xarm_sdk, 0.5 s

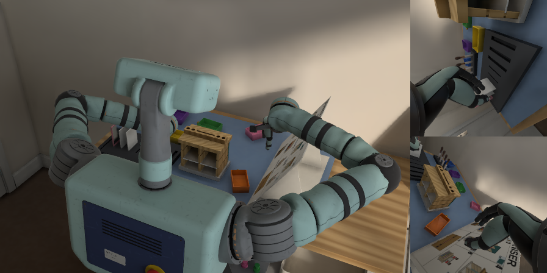R 541 -92 1041, 8 4 -100, 90 42 9, 40, tips 13 13 105, 18 66 106, 3 66 105. L 525 351 904, -18 70 -70, -98 -11 14, 12, tips 13 -27 105, 18 -51 106, 4 -52 106. Base. Camera -504 -352 1799, 75 33 -58, 42 -91 2
right.set_servo_cartesian([541.3, -91.6, 1040.8, 174.9, -0.2, 115.3])
right.set_gripper_position(427)
right.move_thumb(12.8, 12.8, 104.5)
right.move_index(18.0, 65.5, 105.5)
right.move_middle(3.1, 66.2, 105.0)
left.set_servo_cartesian([524.9, 350.9, 904.2, 168.6, 44.8, -91.5])
left.set_gripper_position(122)
left.move_thumb(12.6, -27.5, 104.6)
left.move_index(17.8, -51.2, 105.6)
left.move_middle(3.7, -52.0, 105.7)
base.move(0.0, 0.0, 0.0)

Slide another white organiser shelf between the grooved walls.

right.set_servo_cartesian([541.3, -91.7, 1040.9, 174.9, -0.2, 115.3])
right.set_gripper_position(431)
right.move_thumb(12.9, 12.9, 104.5)
right.move_index(18.0, 65.6, 105.5)
right.move_middle(3.6, 66.5, 104.9)
left.set_servo_cartesian([543.3, 394.2, 917.1, 181.7, 28.8, -54.1])
left.set_gripper_position(120)
left.move_thumb(12.8, -27.5, 104.6)
left.move_middle(3.7, -51.6, 105.1)
base.move(-0.2, -0.2, 0.0)
